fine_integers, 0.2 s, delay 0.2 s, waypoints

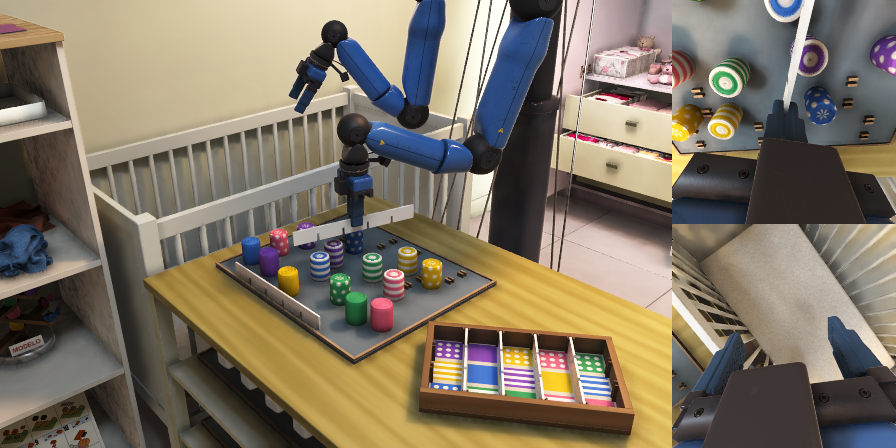R 405 -395 1050, 46 -25 -85, -23 -96 16, 94. L 477 117 890, -1 -1 -100, -2 -100 1, 3. Base. Camera 1108 1369 1555, -38 -82 -43, -90 43 -3
40485,-39464,104977,28226,-2748,7321,9400,47731,11725,88963,31349,-281,-91,300,0,0,0

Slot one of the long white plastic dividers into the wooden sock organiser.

40480,-39497,104971,28221,-2749,7316,9400,46899,16900,88962,31346,-1382,32,1,4,-18,-1
